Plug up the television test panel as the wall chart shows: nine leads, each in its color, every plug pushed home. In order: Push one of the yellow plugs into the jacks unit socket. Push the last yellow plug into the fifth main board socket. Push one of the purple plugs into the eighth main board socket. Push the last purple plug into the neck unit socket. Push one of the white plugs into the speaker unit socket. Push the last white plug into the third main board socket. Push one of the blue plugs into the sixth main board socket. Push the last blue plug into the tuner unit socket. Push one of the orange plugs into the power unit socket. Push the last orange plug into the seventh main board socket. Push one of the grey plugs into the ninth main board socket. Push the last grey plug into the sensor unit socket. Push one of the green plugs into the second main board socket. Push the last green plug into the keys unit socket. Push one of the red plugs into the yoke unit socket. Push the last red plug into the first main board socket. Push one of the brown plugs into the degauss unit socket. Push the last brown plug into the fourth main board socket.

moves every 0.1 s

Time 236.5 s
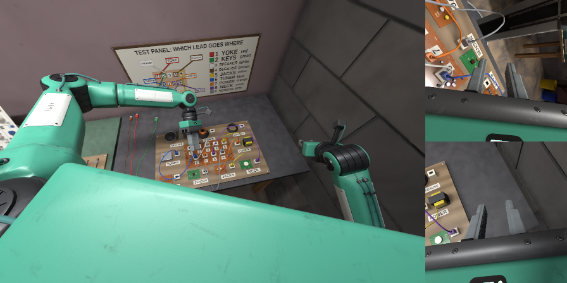C558 R595624325514571569599491490030e618634214 L478634324515561422467429438030e389566332

L485479493492480523500e484481494
L481482491492480523500
L474486489493480523500
L468490486493480522500
L461495484493480522500
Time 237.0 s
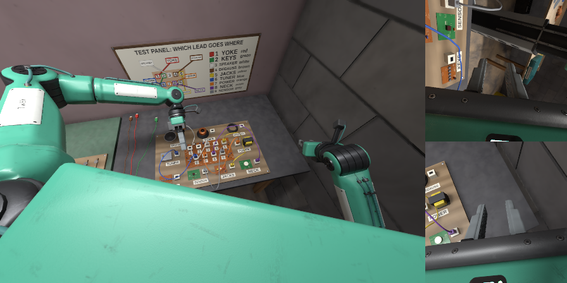C558 R595624325514571569599491490030e617634214 L467627319520558421517419444030e379559326

L457498482492480523500e466488473
L455500481492480523500e466488470
L454501481493480523500e467490467
L453506481493481523500e468493465
L454511481493481523500
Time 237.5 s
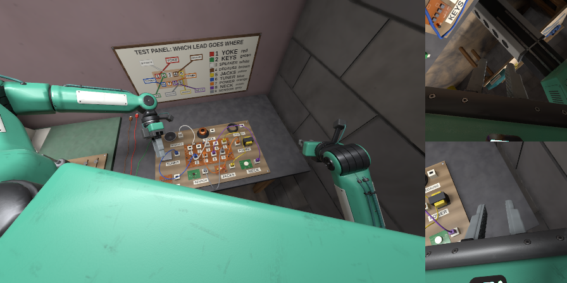C558 R595624326514571569599491490030e618633215 L444628310525557422565430470030e361553309

L454520481492480523500
Re500499501 L455526481493480523500e477509464
L456531481493481523500
L457535482493481523500e486511472
L460540483493480523500
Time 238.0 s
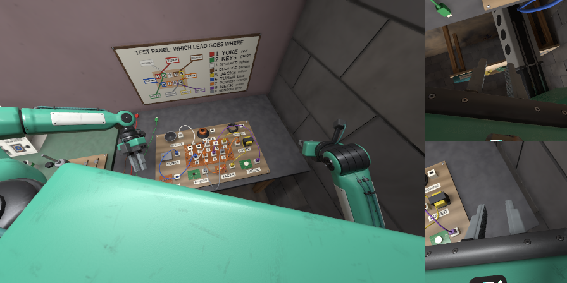C558 R595624326514571569599490490030e618633215 L419645301530558424594467511030e348558289

L462544483493481522500
L466542485494483520500
L471537488496486517500
L480527491497489513500
L488517494498493509500
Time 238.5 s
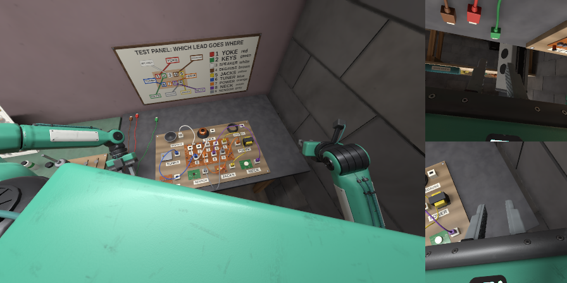C558 R595624326514571569599490490030e618633215 L404664295532560427592498538030e348561287

L494508497
hold
hold
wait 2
L501499499
L502499499
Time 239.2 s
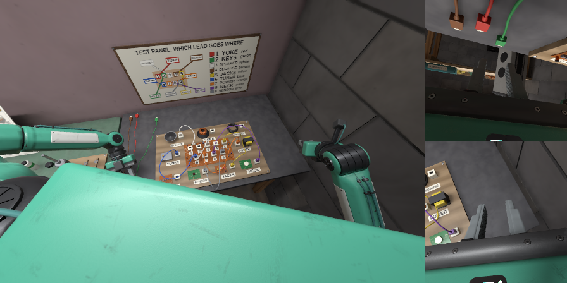C558 R595624326514571569599490490030e618633215 L403665294531561427592500539030e348561287

hold
hold
L501499498
hold
hold
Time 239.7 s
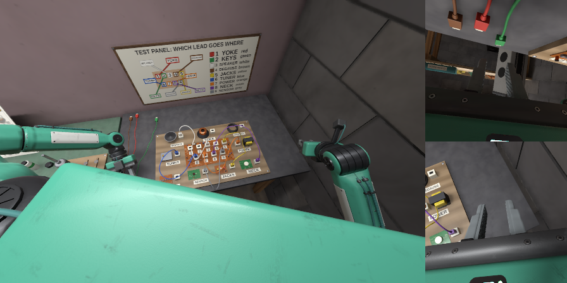C558 R595624326514571569599490490030e618633215 L403665294531561427592500539030e348561288

L502503496
L504507493500499501500
L507514487
L509518484
L509519484501500500500e503514502
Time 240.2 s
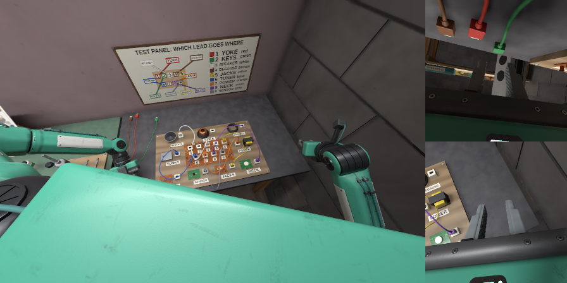C558 R595624326514571569599490490030e618633215 L406672289531561427592500540030e349563290

L507517487501499500500
L504514490
L503510496
L502506498
L501504499
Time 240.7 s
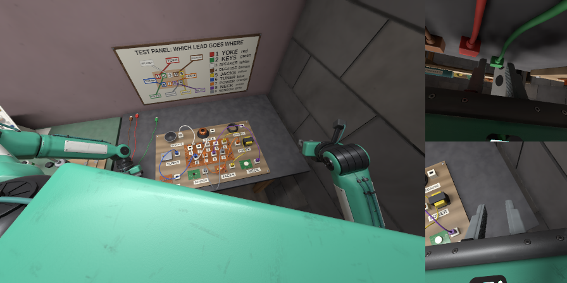C558 R595624326514571569599490490030e618633215 L408678286532561428591500541030e350568291

L501503498
hold
hold
L500500498500500500470
hold
hold
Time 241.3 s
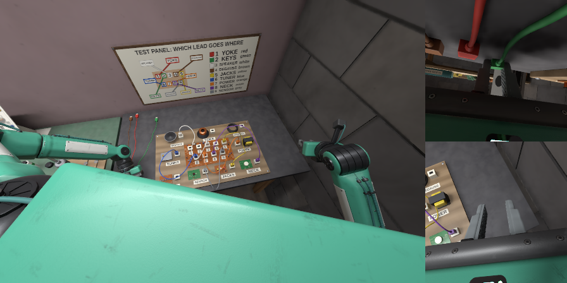C558 R595624326514571569599490490030e618633215 L408679286532561428591500541017e350568291

hold
hold
hold
L500497499
L500492500
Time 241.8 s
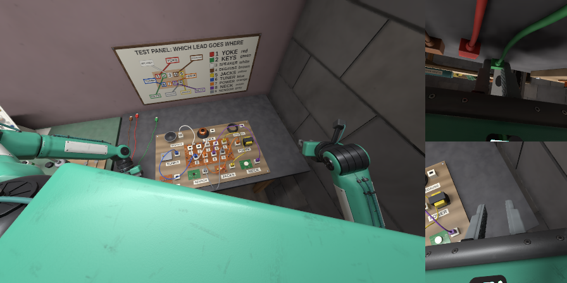C558 R595624326514571569599490490030e618633215 L408677286532561428591500541017e350568290

L501483503
L504474505501500500500
L509462509
L513453511502500501500
L517446513503500501500
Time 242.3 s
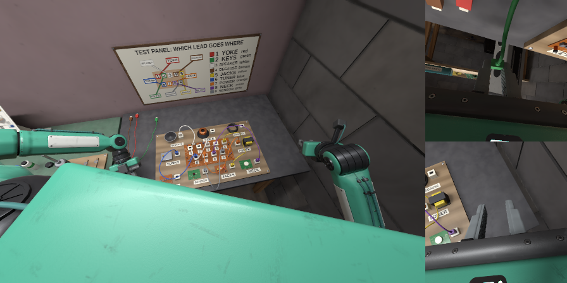C558 R595624326514571569599490490030e618633215 L412660290532564430591500541017e346562284

L521443515504501501500
L526444518506501502500
L530448522508501503500
L534454526511501504500
L539460530514502504500
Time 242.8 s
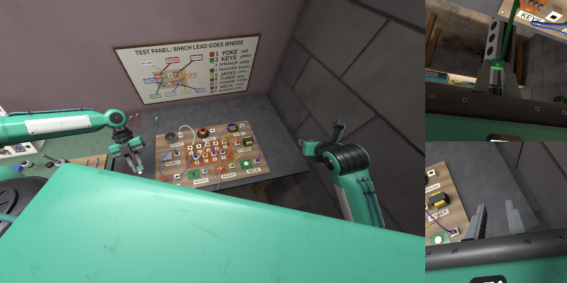C558 R595624326514571569599490490030e618634215 L426634302526576440592499539017e344556280

L544468534517502505500e513495534
L547476537519502506500
L548484538522502507500
L548490539524503507500
L546495539525503507500e536493552
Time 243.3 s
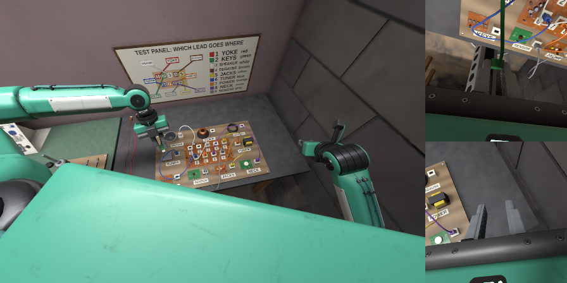C558 R595624326514571569599490490030e618634215 L450624322513595472594497533017e355555302

Re500500502 L544500538526503507500e540494551
L541503535526503508500e542497546
L537506532526503508500e544500542
Re500500502 L531511529526503508500e544502537
L526515526527503509500
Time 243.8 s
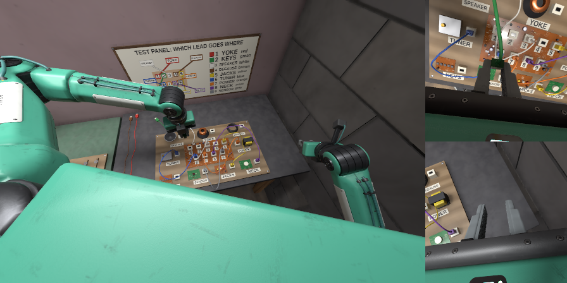C558 R595624326514571569599490490030e618633215 L469628339499599517596497527017e377553326

L522519523527503509500
L519521520526504508500
L515523517524503507500
L512523513520503506500e536520515
L508526509515502505500e530519511
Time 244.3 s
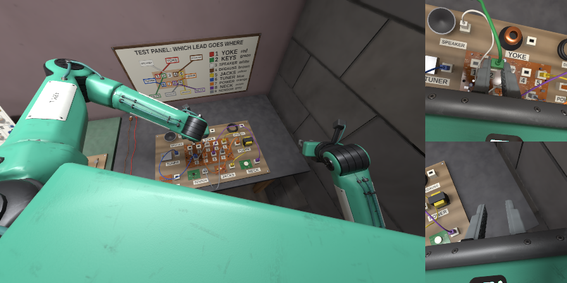C558 R595624326514571569599491490030e618633215 L479640349488582557598499521017e401562339

L504528505510501504500e522518507
L501529502505501502500
L499530500
L498530499
L498529498e506518498
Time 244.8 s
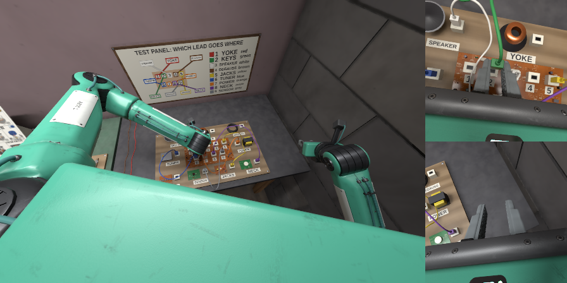C558 R595624326514571569599491490030e618633214 L479655350487579560598500520017e405571339

L499526498e507514499
L500522499e507512499
L500516499e504509499
L499511498e503507499
hold
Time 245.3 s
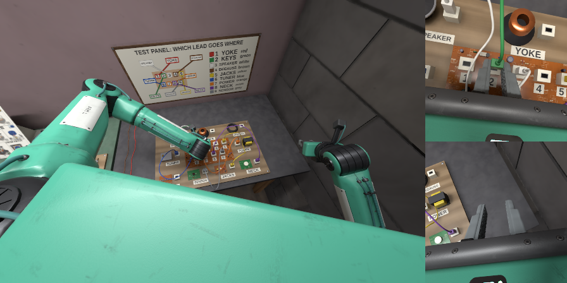C558 R595624326514571569599491490030e618633214 L479664350487579560598500520017e407577338

hold
L499499500
hold
hold
L499501499
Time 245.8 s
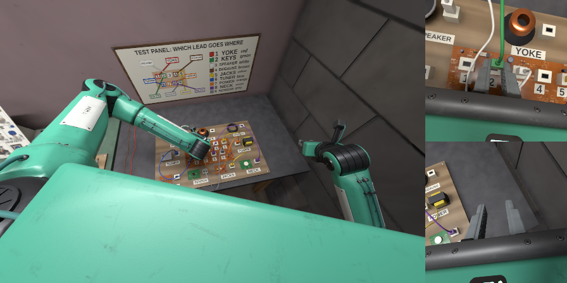C558 R595624326514571569599491490030e618633215 L479664350487579560598500520017e407577338

L499504499
L499505499
L499505500
L500505499
L500505499
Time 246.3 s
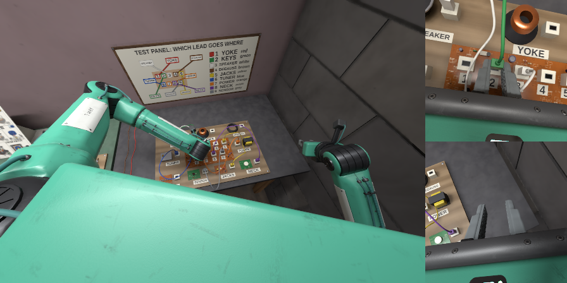C558 R595624326514571569599491490030e618633215 L479667350487579560598500520017e408578338

L500505499
L499505499
L499505499
L499505500
L499506500
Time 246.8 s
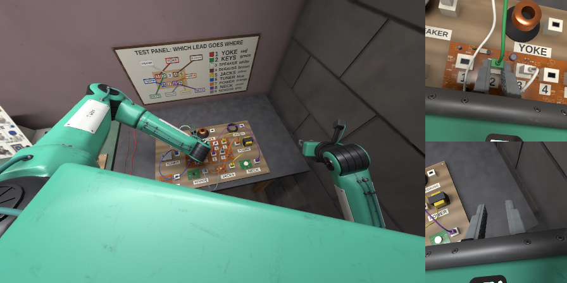C558 R595624326514571569599491490030e618633215 L479669350487579560598500520017e408580338

L499508500
L499509500500500500500
L499510500e504503500
L499509500
L499500500
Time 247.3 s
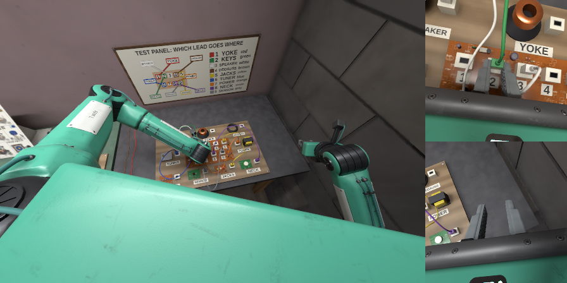C558 R595624326514571569599491490030e618634215 L479671351487578561598500521017e409582338

hold
hold
hold
hold
hold
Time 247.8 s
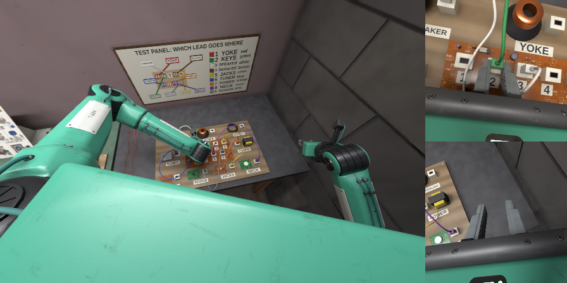C558 R595624326514571569599491490030e618633215 L479671350487579560598500520017e409581338

L499499500
L499498500
hold
hold
hold
hold
L499499499500500500500
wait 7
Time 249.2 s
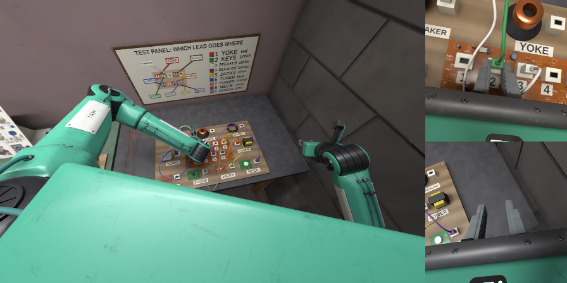C558 R595624326514571569599491490030e618633214 L479671350488579560598500520017e408581337

L499499499500500500513
hold
hold
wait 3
L500499499
L500496498
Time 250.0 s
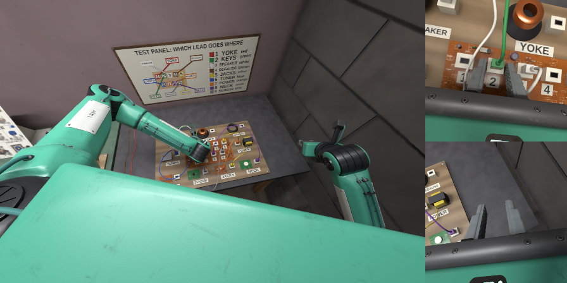C558 R595624326514571569599491490030e618633214 L479671350487579560598500520030e408581337

L500491496501500500500
L501485492
L502479488
L503471484e502488504
L503465482500500501500e502485505
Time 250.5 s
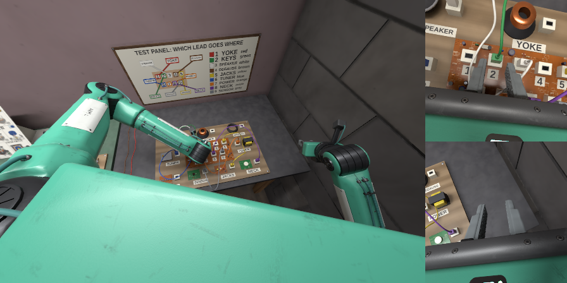C558 R595624326514571569599491490030e618633214 L480662345488579560598500520030e408578338

L502461484498503503500e501480505
L498460488496506506500e497475505
L493461496494510510500e493467505
L489463502491514513500e491460503
L487466508489517516500e490457501
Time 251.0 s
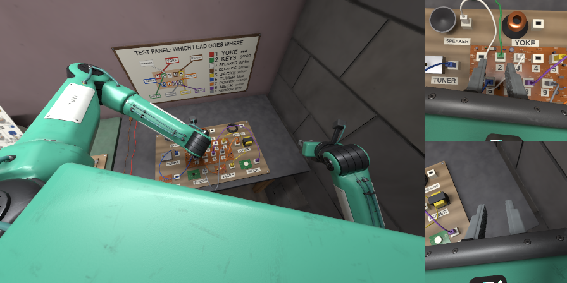C558 R595624326514571569599491490030e617633214 L477640341485583554598517502030e404559340

L484469512488519517500e489457498
L481474516488520518500
L477480519488520518500
L471486524488519518500
L467491528488519518500
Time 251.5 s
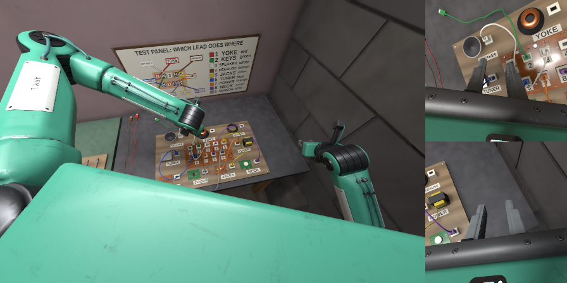C558 R595625326514571569599491490030e617633214 L467631350476586544584541466030e397544338

L462496532488520518500
L461498534488520518500
L460499535488520518500e485497491
L460500536488520518500e485503492
L461502534488520518500e488510494
